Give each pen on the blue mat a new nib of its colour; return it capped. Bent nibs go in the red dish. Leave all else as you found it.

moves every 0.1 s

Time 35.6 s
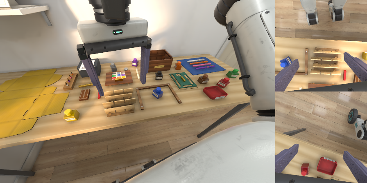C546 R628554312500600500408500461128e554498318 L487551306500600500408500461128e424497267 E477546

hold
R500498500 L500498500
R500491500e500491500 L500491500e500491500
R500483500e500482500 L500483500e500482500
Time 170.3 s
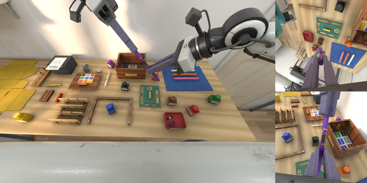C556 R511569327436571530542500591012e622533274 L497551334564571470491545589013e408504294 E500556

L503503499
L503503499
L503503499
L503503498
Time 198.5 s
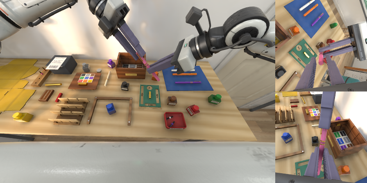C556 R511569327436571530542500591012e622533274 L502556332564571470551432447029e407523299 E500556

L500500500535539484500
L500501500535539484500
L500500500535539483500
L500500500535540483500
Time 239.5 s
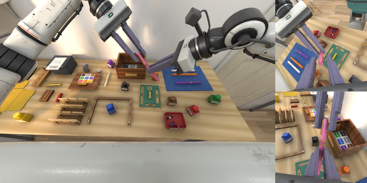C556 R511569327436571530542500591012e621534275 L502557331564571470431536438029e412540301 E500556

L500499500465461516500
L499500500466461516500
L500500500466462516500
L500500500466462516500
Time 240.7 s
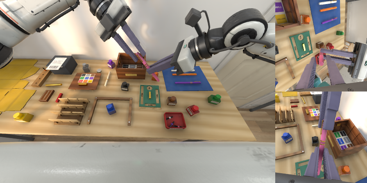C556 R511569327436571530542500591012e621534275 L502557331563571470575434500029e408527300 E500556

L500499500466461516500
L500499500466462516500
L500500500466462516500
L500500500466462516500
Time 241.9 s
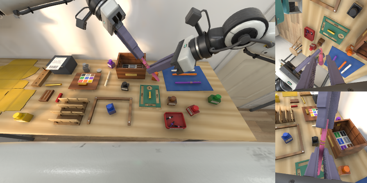C556 R511569327436571530543500591012e621534275 L502556332564571470471558576029e407512297 E500556

hold
L500500500500501500471
hold
hold
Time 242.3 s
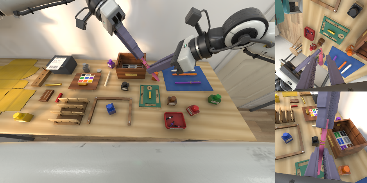C556 R511569327436571530542500591012e621534275 L501556332564571470471558576029e407513297 E500556

hold
hold
hold
L500500500503502499500
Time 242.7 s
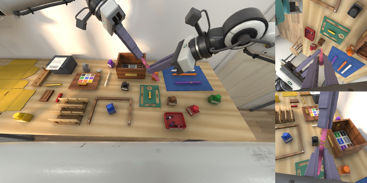C556 R511569327436571530543500590012e621534275 L502556331564571470472558577014e407513297 E500556

L500500500515516493500
L500500500528530487500
L501501501533536485500
L500500500534538484500
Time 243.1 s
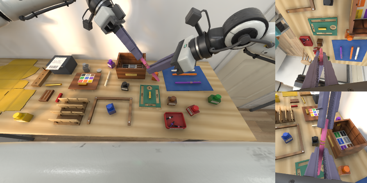C556 R511569327436571530543500590012e622534275 L502556332564571470519523595013e407516298 E500556

L500500500534538484500
L500500500535538484500
L500500500535538484500
L501501500534538484500
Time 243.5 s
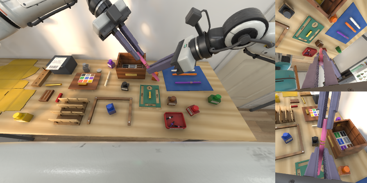C556 R511569327436570530542500591012e622534274 L502556331564571471563474573013e407522299 E500556

L501501500534538484500
L500500500534538484500
L500500500535538484500
L500500500535538484500
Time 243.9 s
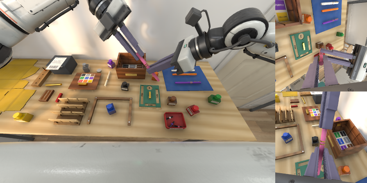C556 R511569327436571530542500591012e621534275 L502556331564571471573432496013e408528300 E500556

L500500500534538484500
L500501500534538484500
L500501500534538484500
L500500500535538484500e502507501
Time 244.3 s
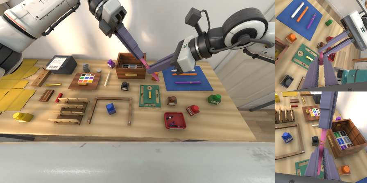C556 R511569327436571530542500591012e621534275 L502556331564571470534439428013e409533300 E500556

L500500500535538484500
L500500500534538484500
L500500500534539484500
L500500500535538484500
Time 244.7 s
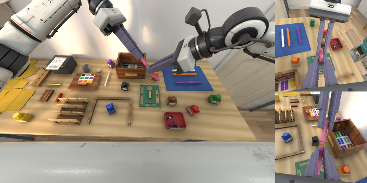C556 R511569327436571530542500591012e621534275 L502556331564571470473484405013e411536301 E500556

L500500500535538484500
L500501500534538484500
L500501500534538484500
L500500500535539484500
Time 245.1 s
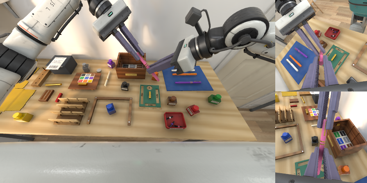C556 R511569327436571531543499590013e621533275 L502556331564571470430539440013e412540301 E500556

R500500500499499501500 L501499500535539484500
R500500500 L501500500533536485500
L500500499521523490500
hold
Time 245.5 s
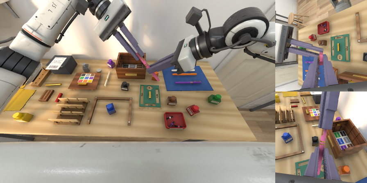C556 R511569327436571530542500591013e622534274 L502556331564571471424565492013e414543301 E500556

L500500500
L500500500500501500500
hold
hold
L500500500500500500516
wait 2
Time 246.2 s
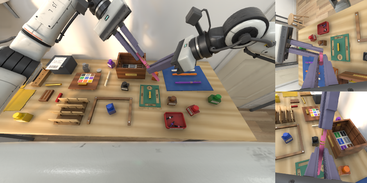C556 R511569327436571530542500591012e622534274 L502556331564571470424565492013e414542301 E500556

hold
hold
hold
L500499500
L496495502
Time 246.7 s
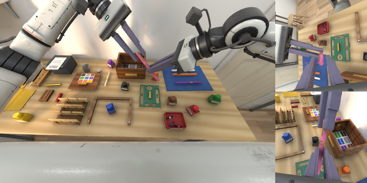C556 R511569327435570529542501591012e622534274 L502556332564571470424565492029e414542301 E500556

L491490504
L485484507
R500500500500501499500 L482480508
R504502502497505499500 L484482507
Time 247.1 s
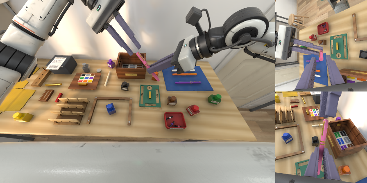C556 R511569327436571530543500590012e621534275 L496550334564571470424565492029e413538302 E500556

R509504504493509500500 L489487505
R517508508488516501500 L495494503
R523511510483523500500 L499498501
R529513512479529500500 L500500500
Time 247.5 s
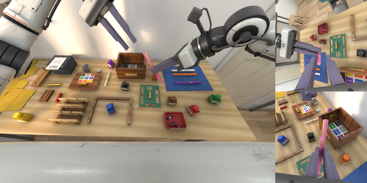C556 R517571329441575531558513580012e622533274 L493546336564571470424565492029e413536302 E500556

R532515514476533500500
R533516513475535500500
R533515512475535500500e497494504 Le500500500
R533515512475534500500e496495505
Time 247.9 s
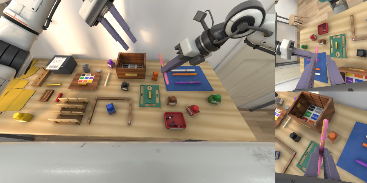C556 R532579336458587526590536526012e621532275 L493547336564571470424565492029e413536302 E500556

R533515512476534500500e495497506
R533516513480536499500e496497505 Le500501500
R533515514484538497500
R533514514487540495500
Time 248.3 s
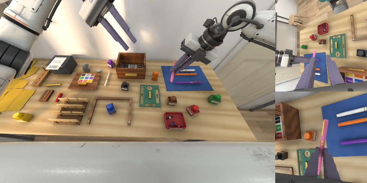C556 R545585341468593518589536473012e620530277 L493547336564571470424565492029e413536302 E500556

R534514514488541494500
R534514513488541494500
R534514513489540494500
R534514512489540494500
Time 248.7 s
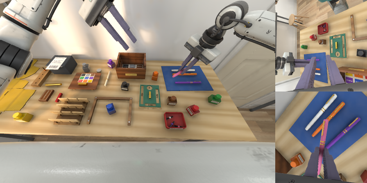C556 R562591347488599512552517416012e617530280 L493546336564571470424565492029e413536302 E500556

R532516511489539494500
R526522509491533495500
R520529507493525496500e489505510
R511531504496514497500
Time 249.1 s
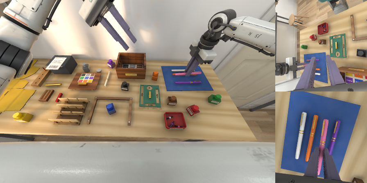C556 R574601351499600500505500400012e612532285 L493547336564571470424565492029e413536302 E500556

R503527502
R500520500
R500511500
R500505499
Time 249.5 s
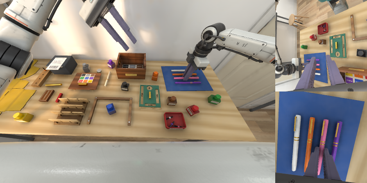C556 R574610352500600500501500400012e611535286 L493547336564571470424565492029e413536302 E500556

hold
hold
hold
R500500501500500500513
hold
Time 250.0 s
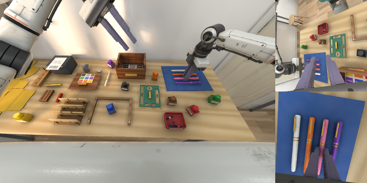C556 R574611352500600500502500400012e611535286 L493547336564571470424565492029e413536302 E500556

hold
hold
hold
hold
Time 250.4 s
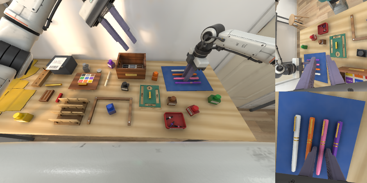C556 R574611352500600500502500400025e611535286 L493547336564571470424565492029e413536302 E500556

R500495500
R500488500
R500480504
R500476512
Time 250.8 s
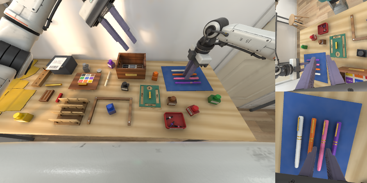C556 R574605353500600500502500400025e610533287 L493547336564571470424565492029e413536302 E500556

R499478519
R499487521
R499494515
R500498507
